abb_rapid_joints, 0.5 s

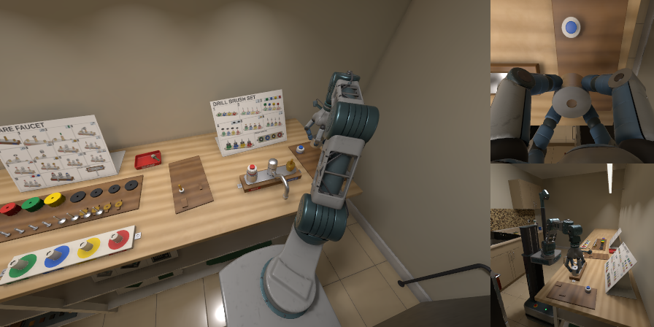R joints 49 -15 26 73 0 80 100, 531 -370 171, 1 0 -100, -70 -72 0, 43, tips 0 -32 156, 31 0 157, 0 31 157, -32 0 157. Torso joints 571. Base. Head -16 47. Camera 16 141 683, 65 -19 -73, -28 -96 0
MoveAbsJ [48.9,-14.9,25.9,73.4,-0.3,80.4,100.3], vmax, fine, tool0;
g_MoveTo 43.4;
Set_thumb [0.0,-31.6,156.5];
Set_index [30.7,0.0,156.9];
Set_middle [0.0,30.7,157.5];
Set_ring [-31.8,0.0,157.0];
Set_torso [571.1];
Set_base [0.0,0.0,0.0];
Set_head [-16.0,47.1];

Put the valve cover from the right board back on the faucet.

MoveAbsJ [46.2,-23.7,6.0,99.5,-0.8,74.6,112.4], vmax, fine, tool0;
g_MoveTo 28.7;
Set_thumb [0.0,-6.6,144.2];
Set_index [-5.8,0.0,135.5];
Set_middle [0.0,-8.1,134.9];
Set_ring [5.7,0.0,135.5];
Set_head [-15.9,47.0];
